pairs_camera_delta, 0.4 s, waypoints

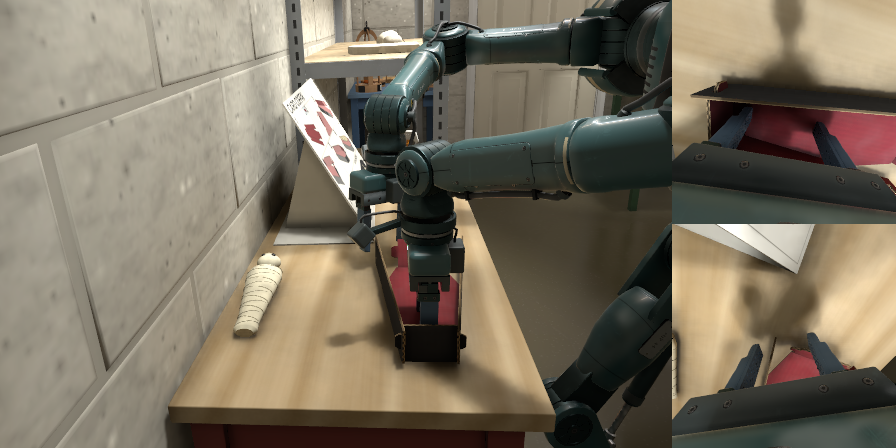R 80 26 902, 0 94 34, 88 -17 45, 63. L 119 129 708, 5 93 35, 9 -36 93, 85. Base. Camera 1192, -5 -93 -35

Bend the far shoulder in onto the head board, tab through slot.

R: position x=-1 y=+25 z=-22 rotation rx=+0.9 ry=+1.3 rz=-2.5 grip=-1 | L: position x=+1 y=+12 z=+7 rotation rx=+0.4 ry=+0.1 rz=-0.2 grip=-1 | base forward=+0 left=+0 turn_left=+0.0
